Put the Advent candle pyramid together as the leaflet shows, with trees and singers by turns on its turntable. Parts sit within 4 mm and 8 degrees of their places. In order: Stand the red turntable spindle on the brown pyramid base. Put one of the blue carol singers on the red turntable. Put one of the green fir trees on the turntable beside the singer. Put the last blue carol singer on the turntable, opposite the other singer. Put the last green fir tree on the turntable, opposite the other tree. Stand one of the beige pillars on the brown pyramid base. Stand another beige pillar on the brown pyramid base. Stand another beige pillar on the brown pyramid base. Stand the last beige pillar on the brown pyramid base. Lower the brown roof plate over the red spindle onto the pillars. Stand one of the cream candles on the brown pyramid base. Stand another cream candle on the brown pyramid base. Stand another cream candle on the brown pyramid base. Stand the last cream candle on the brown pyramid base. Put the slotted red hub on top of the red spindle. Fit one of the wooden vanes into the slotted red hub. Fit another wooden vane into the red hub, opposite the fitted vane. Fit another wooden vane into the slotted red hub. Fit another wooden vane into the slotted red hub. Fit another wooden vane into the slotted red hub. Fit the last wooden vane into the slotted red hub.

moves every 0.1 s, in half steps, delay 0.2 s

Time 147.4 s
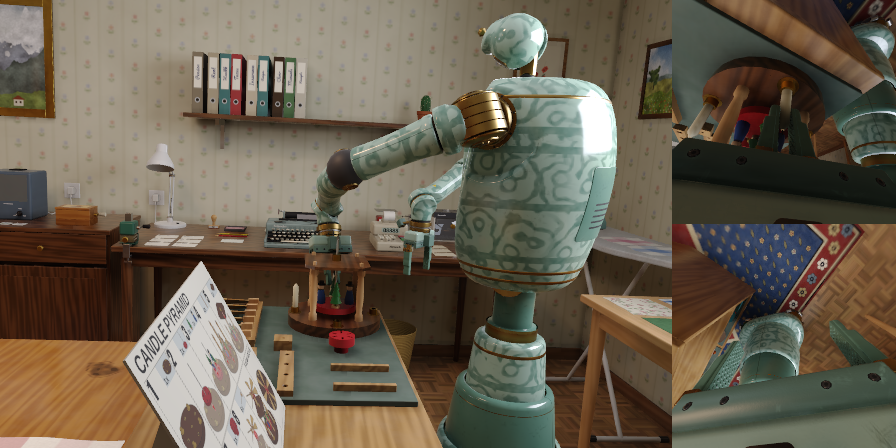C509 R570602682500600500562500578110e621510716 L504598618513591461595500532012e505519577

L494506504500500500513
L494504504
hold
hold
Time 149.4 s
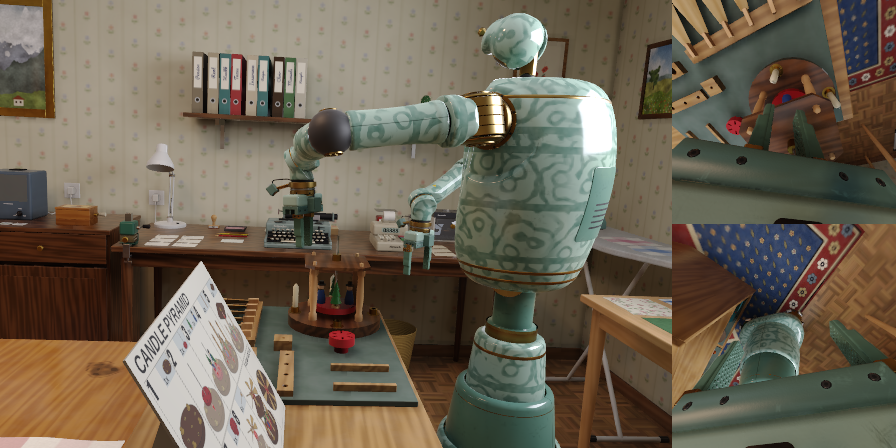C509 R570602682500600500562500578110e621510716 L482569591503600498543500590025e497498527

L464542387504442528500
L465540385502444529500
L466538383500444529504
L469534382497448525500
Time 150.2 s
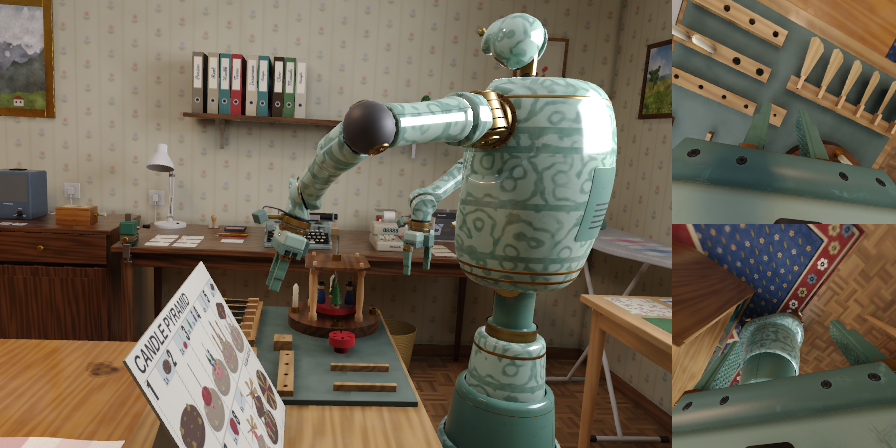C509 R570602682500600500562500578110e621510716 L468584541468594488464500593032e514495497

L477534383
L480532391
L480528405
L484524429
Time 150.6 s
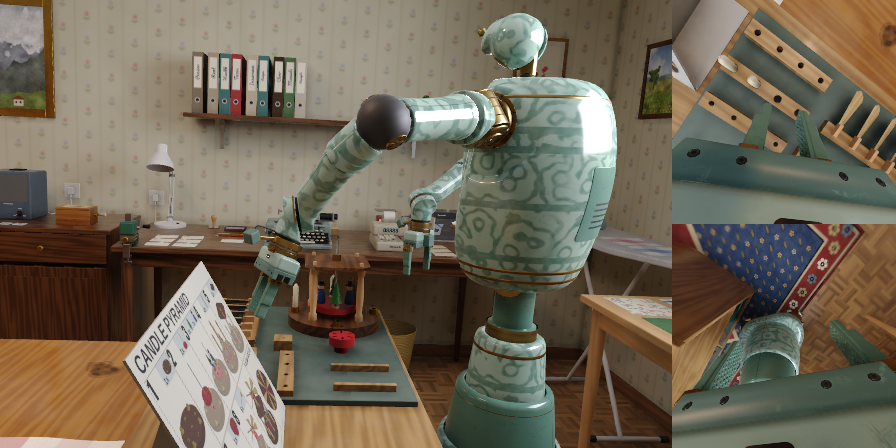C509 R570602682500600500562500578110e621510716 L464591516465592483455500589032e519492492

L490518456
L494510480
L496504494
hold
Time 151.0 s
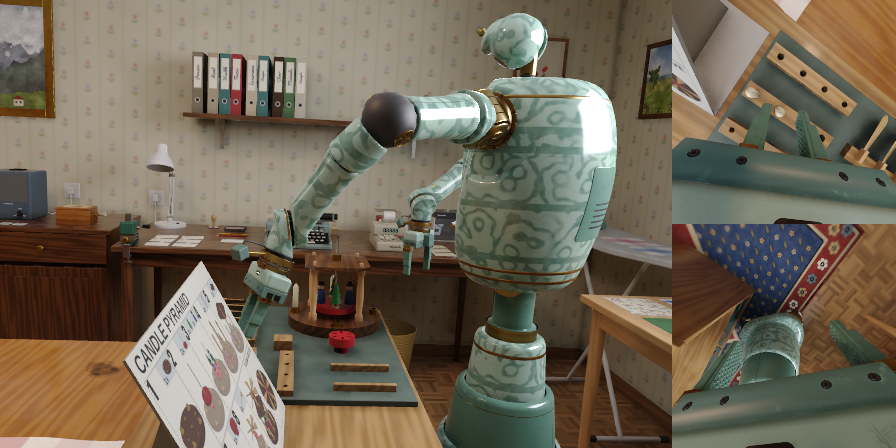C509 R570602682500600500562500578110e621510716 L462594505465592483456500590032e520491491

hold
hold
hold
L496502500
L496502498
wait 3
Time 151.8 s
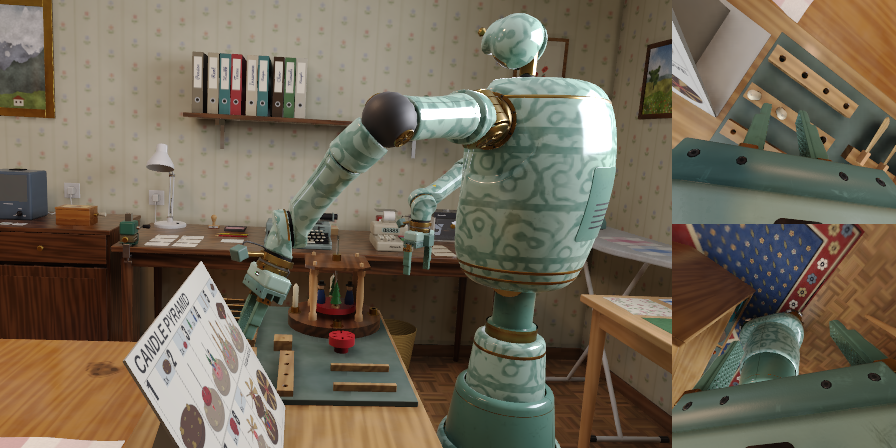C509 R570602682500600500562500578110e621510716 L462594505465592483455500590032e520491491

L497526503500500500497
L497548503
L497554501500502500494
L497546501
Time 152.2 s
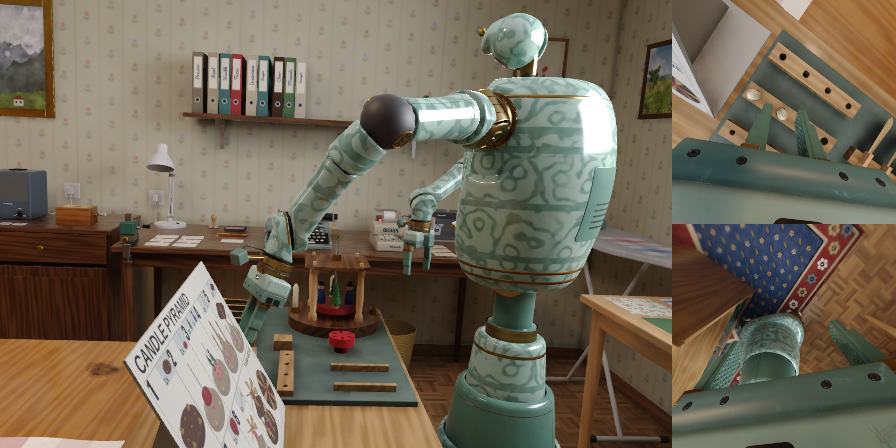C509 R570602682500600500562500578110e621510716 L462597505465592483455499589029e519492492

L497528501
L497510501498500499476
hold
L496502500500500500500
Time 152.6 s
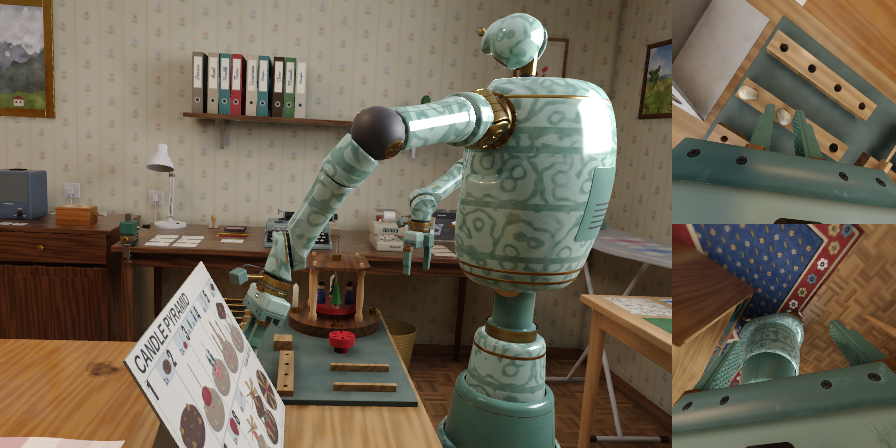C509 R570602682500600500562500578110e621510716 L462605505465592483456500590013e516497495

hold
L496500500
L496488500
L496476500
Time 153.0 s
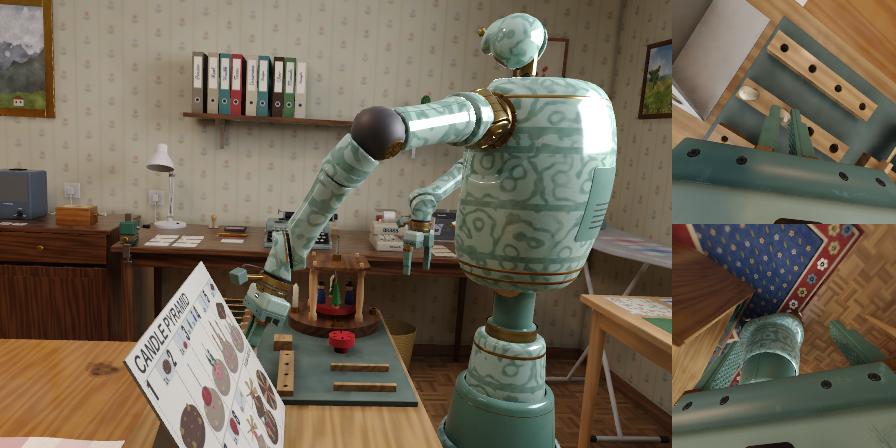C509 R570602682500600500562500578110e621510716 L462605505465592483456500590012e516497495

L497470501
L498470504500502500500
L499464511500510500500
L506458520500520500500
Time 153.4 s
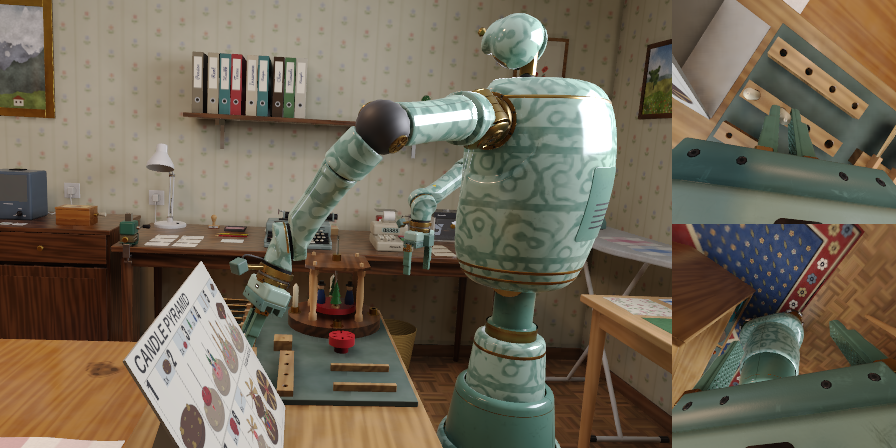C509 R570602682500600500562500578110e621510716 L462598505465592483457500590012e519494492

Re511496505 L519446540500536500500e552458458
L530436558500550500500e563456454
L542436577501562498500e564458457
L547440584499572497500
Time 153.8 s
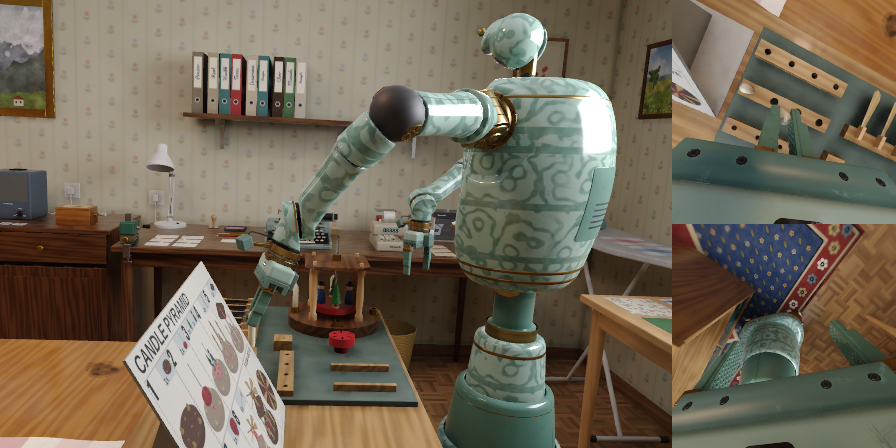C509 R570602682500600500562500578110e621510716 L466586513461592493480499598012e526487486

L550452592501576498500
L555468591501574498500
L558480595501576498500
L558490593501576498500
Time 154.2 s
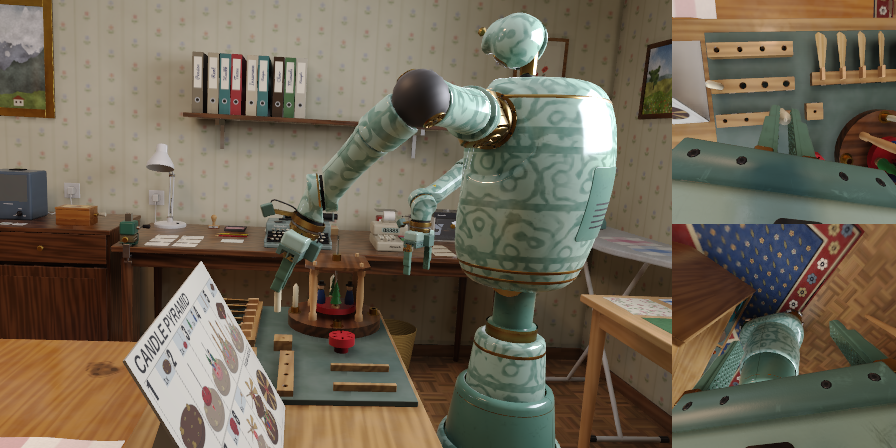C509 R570602682500600500562500578110e621510716 L478575531463592513533500594012e532482482

L561504592501576498500
L563516593501576498500
L564530591503574499500
L566544590503574499500
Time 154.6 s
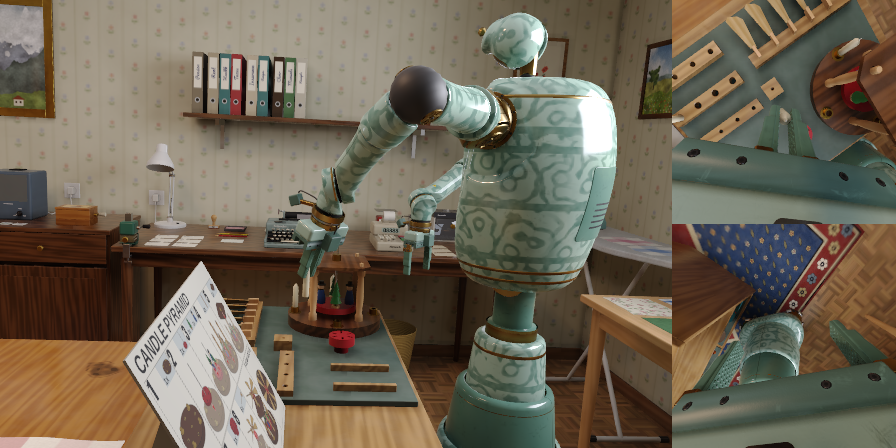C509 R570602682500600500562500578110e621510716 L491574551476592530578500562012e529482484

L559558578500566500500
L547564561500554500500
L530558540500538500500
L515544520500524500500
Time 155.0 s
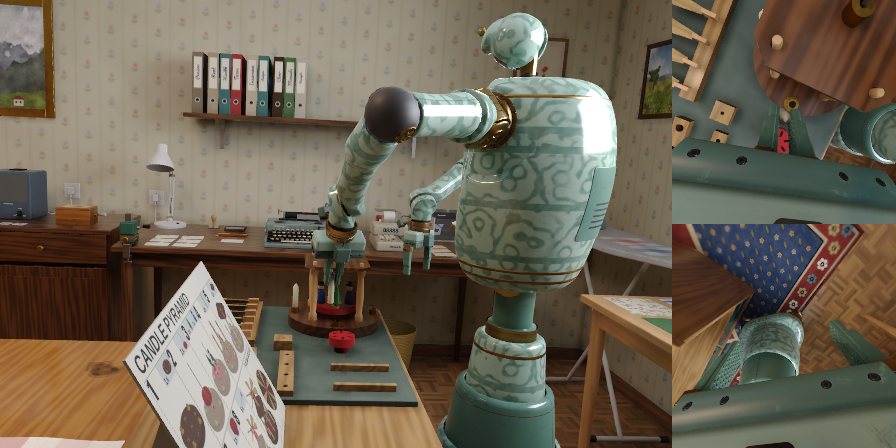C509 R570602682500600500562500578110e621510716 L505585567493592539598500518012e519492492

L506526507500512500500
L499510502
hold
hold
